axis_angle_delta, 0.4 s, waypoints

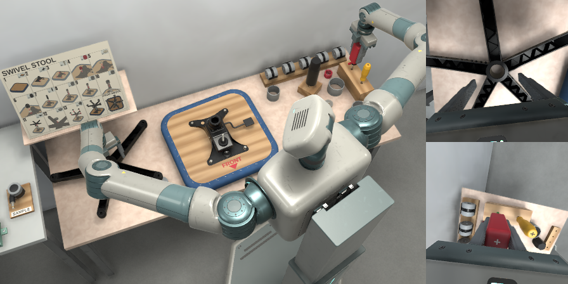R 480 -729 160, -1 0 -100, -98 22 1, 42. L 713 417 91, 0 0 -100, 1 -100 0, 122. Base. Camera -286 512 1784, 42 -26 -87, -58 -82 -4

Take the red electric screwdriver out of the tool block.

right position: 0.0 0.1 6.7; rotation: -0.54 -0.84 0.02 0.2; gripper: 3.2
left position: 0.0 0.0 0.0; rotation: -0.28 -0.15 -0.95 0.5
base: 0.0 0.0 0.0
